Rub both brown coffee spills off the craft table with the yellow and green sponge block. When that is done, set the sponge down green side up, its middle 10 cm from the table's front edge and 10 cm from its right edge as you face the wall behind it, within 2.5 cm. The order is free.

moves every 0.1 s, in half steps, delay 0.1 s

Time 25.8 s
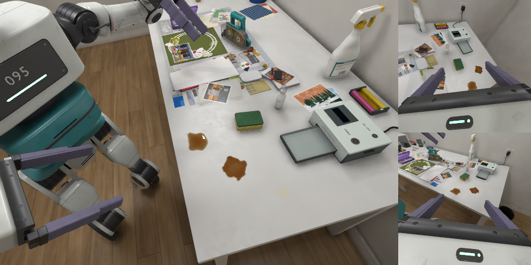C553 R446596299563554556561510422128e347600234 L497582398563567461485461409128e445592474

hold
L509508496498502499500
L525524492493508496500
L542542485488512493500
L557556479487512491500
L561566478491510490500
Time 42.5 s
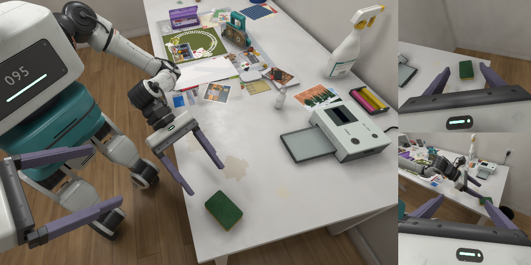C553 R446596299563554556561509422128e347600234 L496630308554558439425501434092e461627415

done
